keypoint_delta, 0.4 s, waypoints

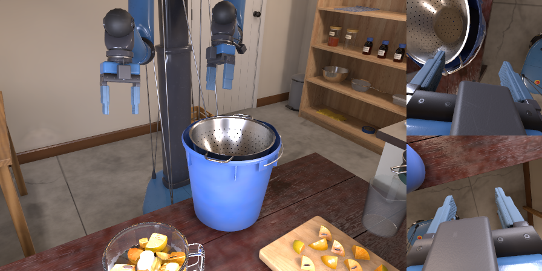R -215 341 791, 0 93 -37, -88 -18 -45, 68. L 53 331 971, -6 91 -40, -45 33 83, 94. Camera 684, 1 46 89, 100 -1 0

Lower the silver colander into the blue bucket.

done
